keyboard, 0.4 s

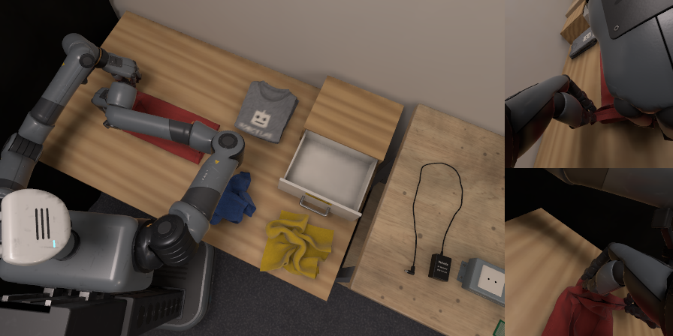R -490 1103 554, -5 100 1, -86 -5 50, 0, tips 15 39 124, 24 51 125, 6 52 125, -13 48 121. L -433 1106 671, -2 100 6, -100 -2 -3, 0, tips 16 -37 124, 24 -52 125, 6 -51 125, -13 -47 121. Base. Camera 1196, 0 95 30, 100 0 0

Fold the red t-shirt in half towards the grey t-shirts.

R> d22 r10 s10 i1 j2 L> d22 r10 s10 j2
